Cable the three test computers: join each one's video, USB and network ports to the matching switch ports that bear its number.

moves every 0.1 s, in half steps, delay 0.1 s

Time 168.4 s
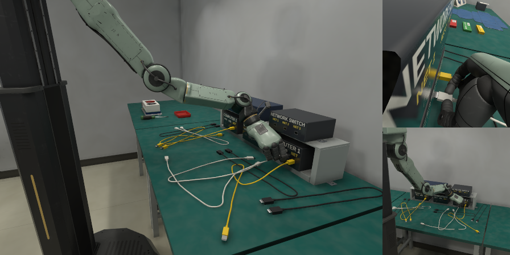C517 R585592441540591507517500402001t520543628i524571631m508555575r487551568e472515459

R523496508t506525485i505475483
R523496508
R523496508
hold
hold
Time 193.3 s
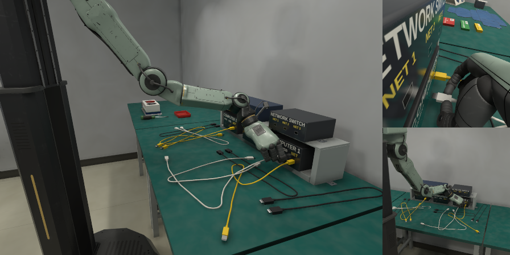C517 R583592439541591508516502401002t521540628i526569631m508554576r486551568e468518458

hold
hold
hold
R485498494
R466498488
R451502478499502502500t503515494i501486492
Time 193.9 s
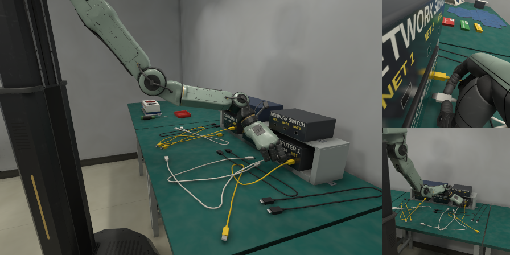C517 R582592439541591508516502401002t521540628i526569631m508554576r486551567e466519458

R442508466501502504500t503513495i501487493
R442516460502502507500t503514494i501486492
R447522459501502509500t503517492i501483490
R463530467500502506500i501484490r500501500
R479538482501502504500t503513494i500487492
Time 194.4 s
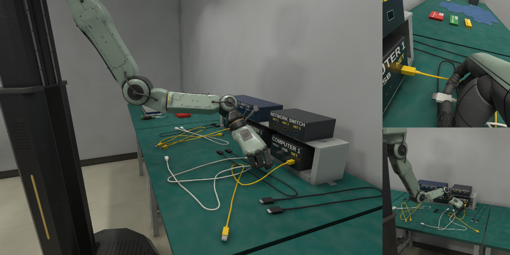C517 R567595430537593508515503401002t520541628i527569631m508554576r486551567e452527454

R492534493
R496526499t504513494i499486492
R500512500
hold
R500504500t504516493i504484491
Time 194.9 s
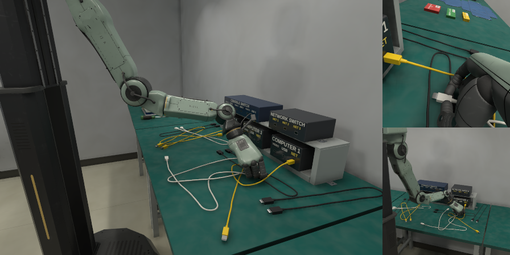C517 R563602427535593508514503401002t520541628i524569631m508554576r486552567e452527454

Rt504519491i504482489
Rt505522489i505480487
R500500500t505523488i505478486
hold
hold
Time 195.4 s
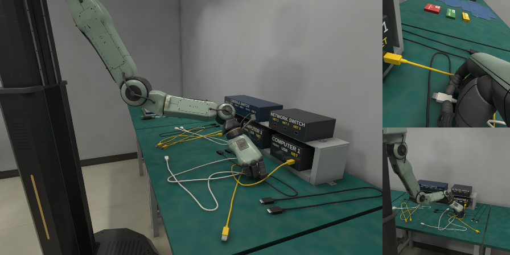C517 R563602427535593508514503401001t520541628i524569631m508554576r486552567e452527454

hold
R500500500
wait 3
Rt505522488i505479486
Rt504517492i503485490m500500503r500498503
Rt503506497i501496496m500499507r500499506
Rt502499500i498504499m499499512r501497509
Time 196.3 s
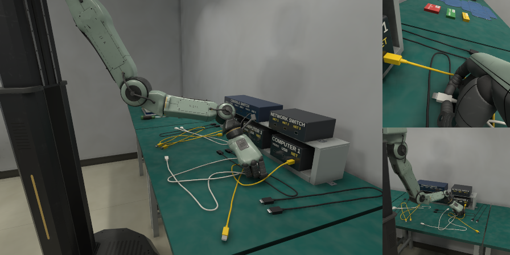C517 R563602427535593508514503401001t520541628i526569631m508554576r486552568e452527454

Rt502498501i495505500m499499510r500499507
Rt501497501i498504500m500500506r500499506
Ri498503500r500499504
R498502499500496500500t500499500
R498504499500492500500m500500501
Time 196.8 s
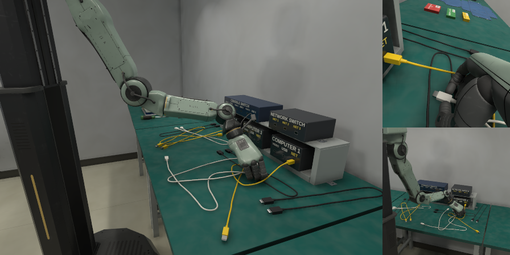C517 R563602427535593508514503401006t522538629i524575631m508552589r486549579e452527454

Rt500501500
hold
Ri499500500
hold
Rt500503499i500497499m500500499r500500498
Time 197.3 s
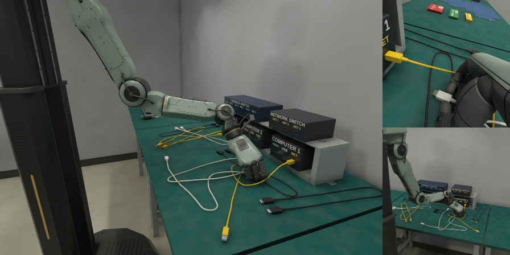C517 R563603427535593509517503402006t523538629i524575630m508552590r487548580e451527453

Rt500505498i501495498m500499496r500500496
hold
Rt500498501i500500501m500501502r500500502
Rt500497501i500501501m500500503
Rt500497501m500501502
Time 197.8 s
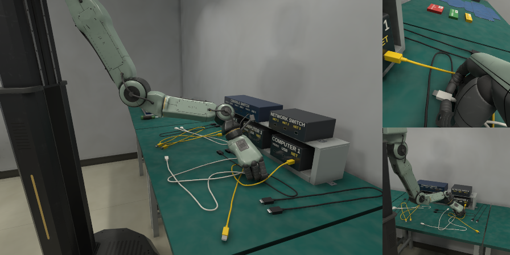C517 R563603427535593509517503402003t522541628i524573630m508552587r487548577e451527453

Rt500498500m500500501
hold
hold
Rt499500500
Rt500501500i499500501
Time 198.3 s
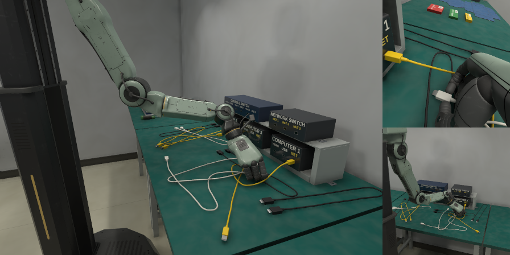C517 R563603427535593509517503402006t522538629i524574630m508552590r487548580e451527453

hold
hold
R500504500500496500500t500503500i500497500
R502504501500492500500t500504500i501494500
Rt500504500
R500504500t500504498i501495497m500501499r500500499
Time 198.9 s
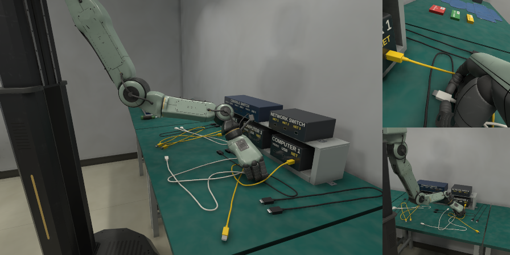C517 R563602427535593510520503402003t522540629i524573631m508552590r487548580e450528453

R500504500t502516492i503485491m500500497r500500497
Rt504525486i505477485m500499496r500500496
Rt504526485i505476484m500500496r500500496
Rm500500496r500500497
Rm500500496r500500497
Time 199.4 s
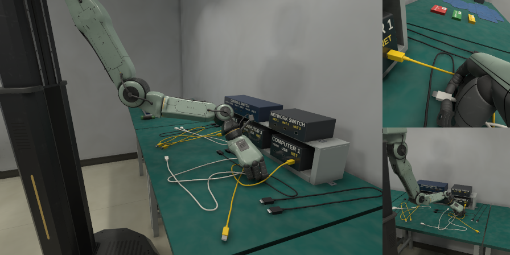C517 R563603427535593510521503402000t521542628i524571630m508552586r487548576e450528453

Rm500500496r500500497
Rm500500496r500501497
Rt505524486i505477485m500500496r500501497
Rt504522488i504478487m500500497r500501497
R500498500t504520489i504480488m500501497r500501497
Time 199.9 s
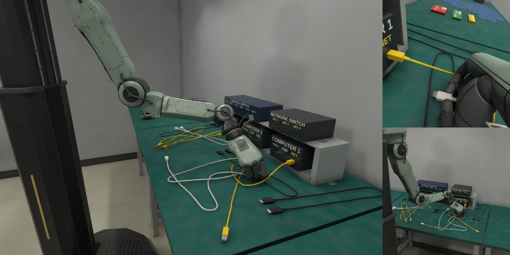C517 R563603427535593510521503402000t521543628i524571630m508552579r487549571e450528453

R498484499t504519490i504481489r500501498
R501468503t504517491i503483490m500502498r500502499
R516460514499500497500t503513494i503486493m500501498r500501498
R534460529499500496500t503508497i502490496m500501498r500501498
R549468539498502493500t502507497i501491496r500501499
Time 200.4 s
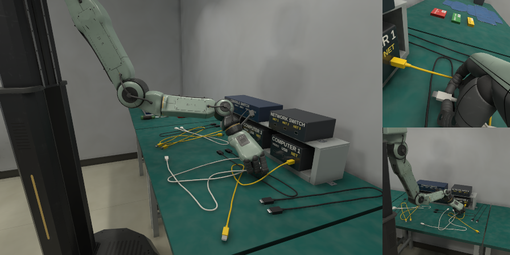C517 R564597429536593510521503402001t521542628i524571630m508554575r487551567e449528454

R555480541499502491500i501491496m500500501
R551490536
R542496526499500496500t502509496i502491495r500500501
R532498516t502508497i502492496
R523502508t502510496i502490495
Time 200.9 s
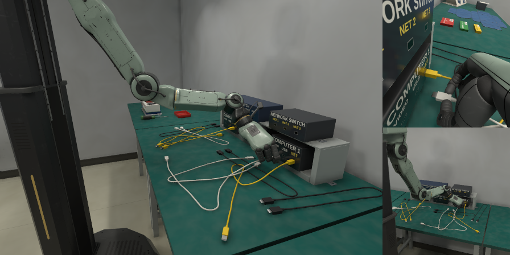C517 R578592438541591509520501402002t521542628i524571631m508554575r486552567e461522457

R513502505t502508497i501492496
hold
hold
hold
R500498500t502511495i502488494
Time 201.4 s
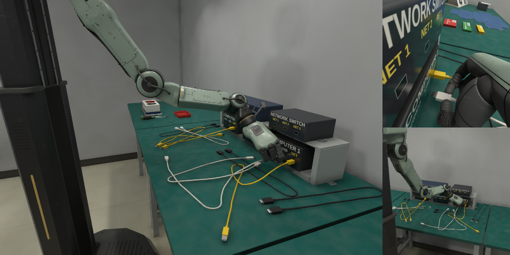C517 R581592440541591509520500402002t522542628i524571631m508554575r486552567e465520458

R504498499499500502500t502512494
R506498500499498504500
hold
R502500501
hold
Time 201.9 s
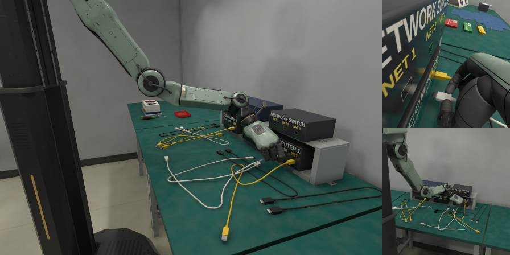C517 R582592440540591509521500402001t521542628i524571631m508554575r486552567e466519458

hold
hold
hold
R500500500500498494500
R500500500500496489500
R500502500500496489500t503513494i503486493
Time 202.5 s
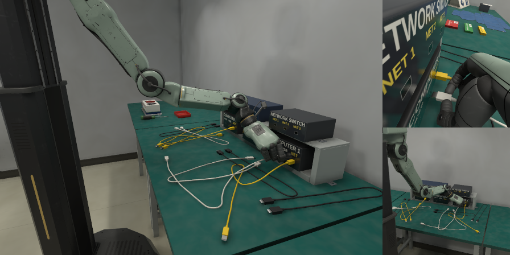C517 R582592440542590509522500402001t521542628i524571631m508554575r486552567e465519458

R502502501500498489500t502512495i502488494
R504500501
R508500503
R509500503
R509500503
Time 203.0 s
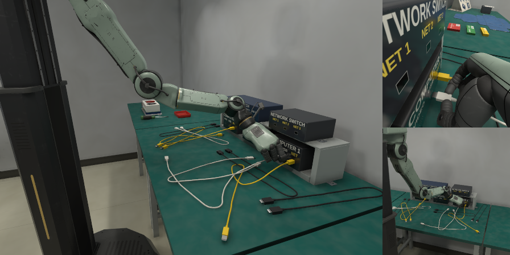C517 R584592440547588510523498403001t521542628i524571631m508554575r486552567e463521458

R508500503502504501500
R506498502504508501500t503515493i503485492
R505498504t504517491i503483490
R505500504500502500500t505520489i504481488
Rt506522488i501478486
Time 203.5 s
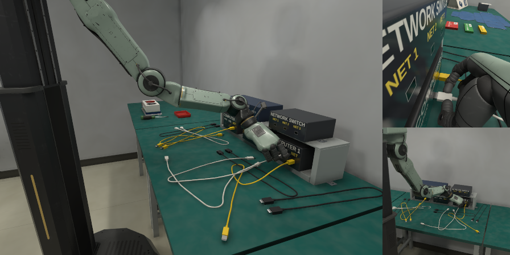C517 R585592440547588509519500402000t520543628i532570631m508554575r486552567e466519458

R503498503t507524486i498476484
Rt508525485i503475482
Ri505475483
hold
hold
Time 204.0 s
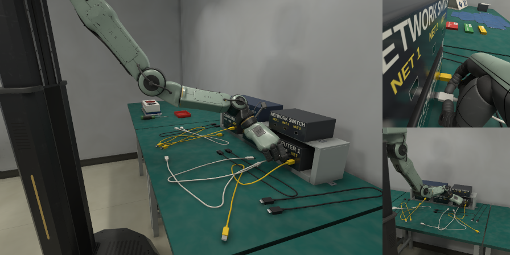C517 R585592441547588509519500402000t519543628i525571631m508554575r486552567e466519459

hold
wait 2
R504500501503502499500
R508500503503506499500
R509498503500506500500
R511498504500506500500
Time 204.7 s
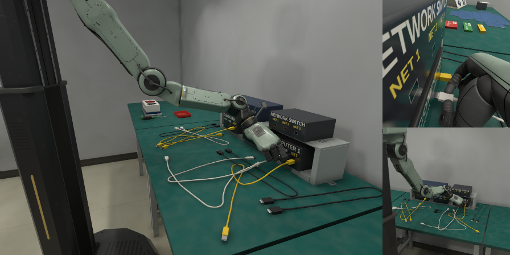C517 R585592441548587509517501401000t518543628i525571631m508554575r486552567e467518459

R513498505503508499500
R516498504503508499500
R518496504501508498500
R519496505501506498500t511525486
hold
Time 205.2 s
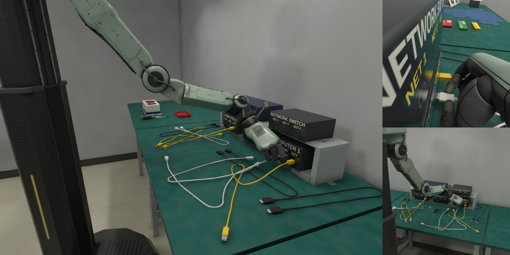C517 R586592441549587506510501401000t517543627i525571631m508554575r486552567e471515460

Rt509524486
R518496504
hold
hold
R517496506504500499500
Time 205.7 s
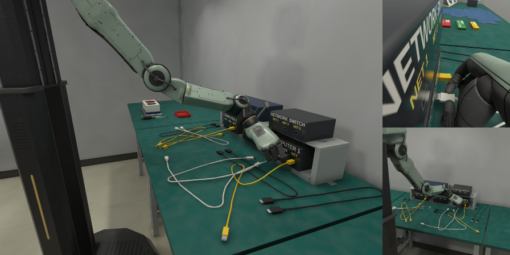C517 R586592441550587506509502400000t516543627i525571630m508554575r486552567e472515460

R517496506506500500500
R519494505506498500500
R519494505508498501500
R519494507508498501500
R519492507506498500500
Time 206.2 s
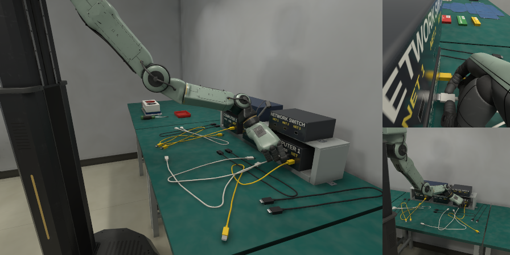C517 R586592441549586511509508401000t515544627i525570630m508554575r486552567e471515459

hold
hold
hold
R520492509498498499500
R520490509
R523490508496498499500
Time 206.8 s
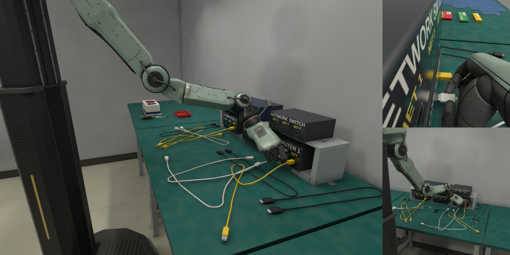C517 R586592441548586513509510401000t515544627i525570630m508554575r486552567e471516458

R523492506
R523494506496498499500
R525496507
R524498509
R525498513499500497500
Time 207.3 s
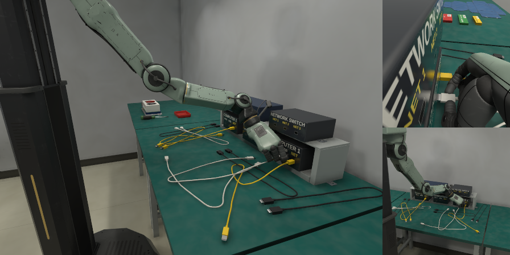C517 R587592441548587512510508401000t515544627i525570630m508554575r486552567e472515459

R525496513
R523492513
R524490511
R524488509
R525490507
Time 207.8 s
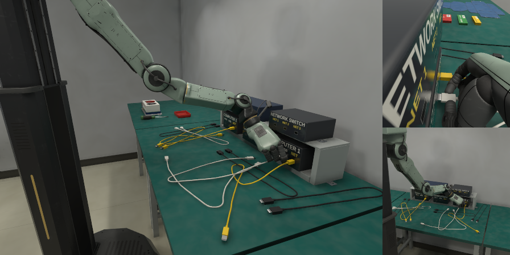C517 R587592441549586511509508401000t514544627i525570630m508554575r486552567e472515459

R526492505
R525492507
R524494509
hold
hold
R518494509
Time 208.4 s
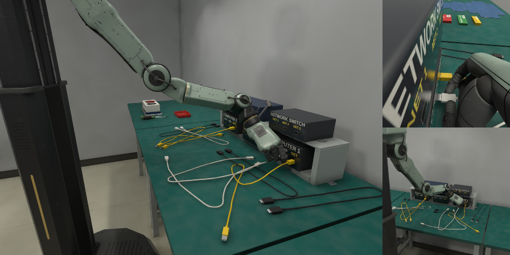C517 R587592441549586511509507401000t514544627i525570630m508554575r486552567e472515459

R512494507498496499500
R508492503498494499500
R504492501496494501500
R505494504494492500500
R505494504494492498500t511525485i505475484
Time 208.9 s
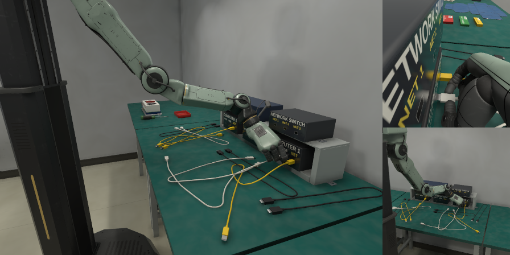C517 R586592441549587511512506401000t515544627i525570630m508554575r486552567e469517459

hold
hold
hold
R505494504506502500500
R505494504512506502500
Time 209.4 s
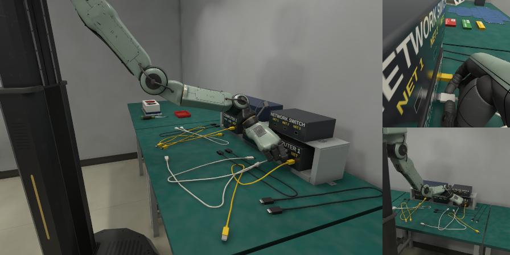C517 R586592441549587511515504401000t516544628i524570630m508554575r486552567e468517459

R506494502513508500500
R504494501513506500500
R504494501508504501500
hold
hold
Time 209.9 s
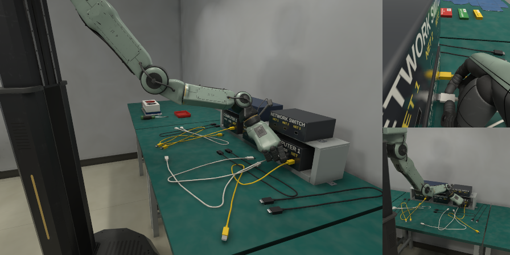C517 R586592442548586517509514401000t516543628i524570631m508554575r486552567e469517458

R508494501
R510494502
R512494502
R516494504
R518492504
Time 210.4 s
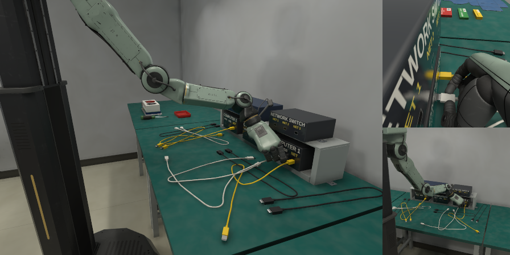C517 R586592442548586517509514401000t515544627i524570630m508554575r486552567e470516458

R519492505
R521492506
R521492508
hold
hold
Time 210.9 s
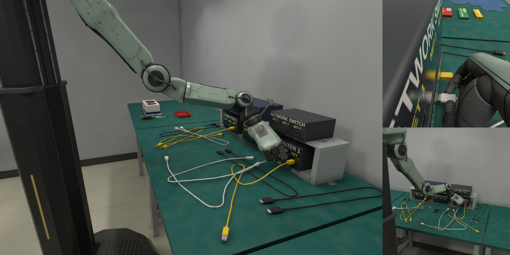C517 R587592442548586516508514401000t515544627i524571630m508554575r486552567e472515458

R523492506
R525492507
R526492510499498496500
R530492511
hold
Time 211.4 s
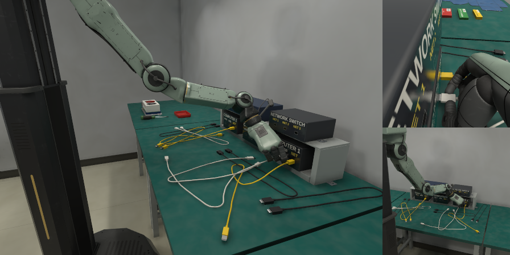C517 R587592442549586516508514401000t514544627i524571630m508554575r486552567e472515458

R533490510501498496500
hold
hold
R532490512
R531488514
R531488515
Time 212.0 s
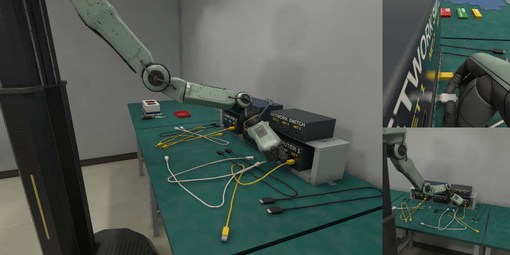C517 R587592442550585516507514401000t514544627i524571631m508554575r486552567e472515458

R531488515
R531490515
R528492517
R528494517
hold
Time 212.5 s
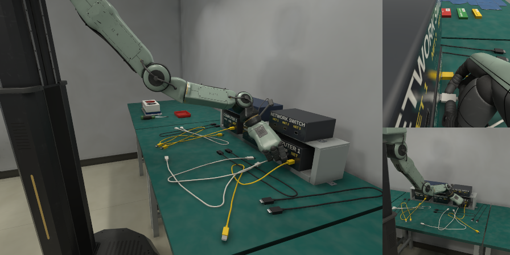C517 R588592442550585516507514401000t515544627i524571631m508554575r486552567e472515458

R524492515
R525490513500494500500
hold
hold
hold
R514494507500498500500t510522488i505476485m500500501r500499501
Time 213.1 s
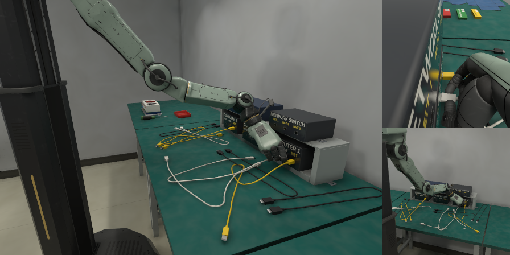C517 R588592442550585515506514401000t515544627i524571631m508554575r486552567e473514459

R504496501498500499500t509511494i503486492m500499506r500498505
R500496500492496499500t506499500i500499498m500498512r500497509
R500498500485492499500t505494501i499504499m500500509r500500508
R500498500485492499500t506494502i499504500m500500507r500499507
R498498499487494500500t505495501i500503500
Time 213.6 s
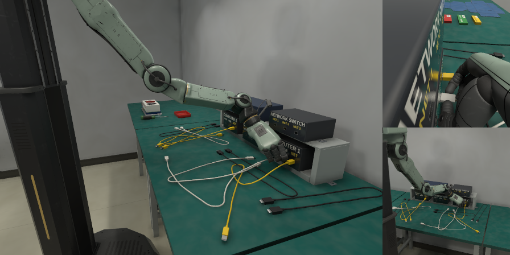C517 R588592442551586510509507401004t520540628i524574630m508553586r487550576e471515459

R499500497491496501500t502498500i500502500
Rt499500500i500501500
Rt499501500
hold
R498498499t500498500i499504501
R489482496t500495500i499507501
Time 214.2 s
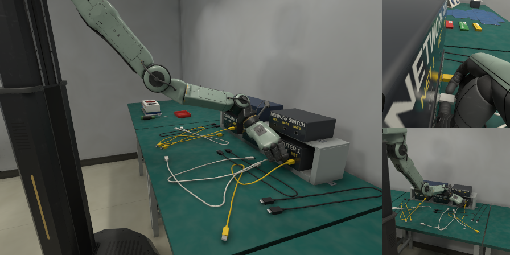C517 R588591442550586507511501401007t522538629i524575630m508553589r487549579e471515460

R477466492i499507501
R466460489500498500500i500503500
R455460488500494500500i500499499
R453464489500492500500
R458476504500476500500
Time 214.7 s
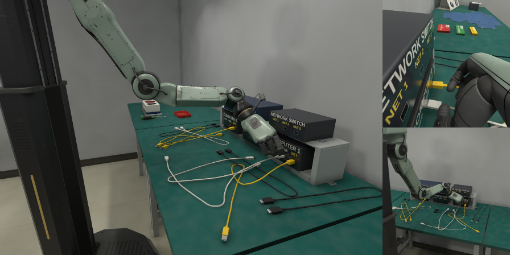C517 R580583440550586508513502401015t522533629i523581631m508553589r487549579e459523458

R465488519501454503500
R471496528501444504500
R476500530499444502500
R478506530499446502500
R480508531499448502500
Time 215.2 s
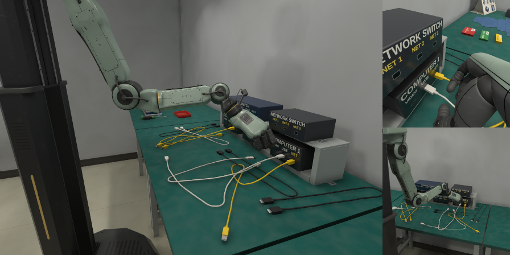C517 R570579445541587526550502414015t522533629i523580630m508553589r487549579e442531454

R481508529499448502500
R481508529499448502500
R481512529499448502500
R481512529499448502500
R482512532499446502500
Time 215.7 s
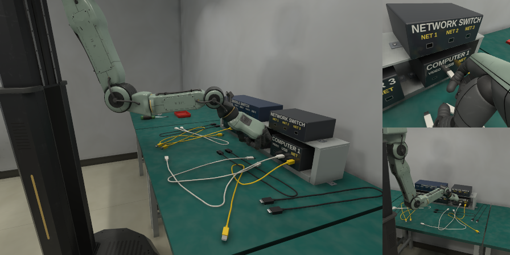C517 R564582454522589540586502449015t522533629i523580630m508553589r487549579e438532451

R481514534499444502500
R479516535497442501500
R478518537497440501500
R477520539499436502500
R477522540497434501500
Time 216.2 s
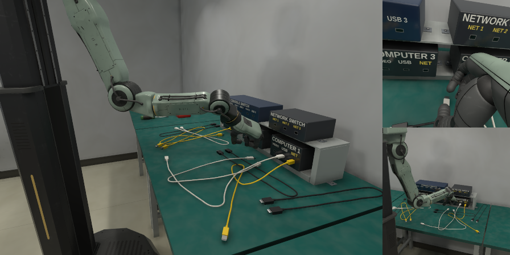C517 R557586464498590543600502500015t522533629i523580630m508553589r487549579e444530449

R477524539497436501500
R481522535497444501500
R483518528497456501500
R488514521499468502500
R493510514500478500500
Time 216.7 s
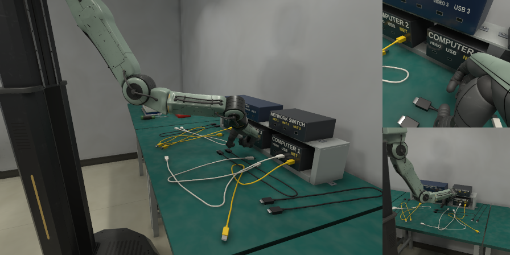C517 R551592473476591533585503553015t522533629i523580630m508553589r487549579e457524447

hold
hold
R498500499
hold
hold
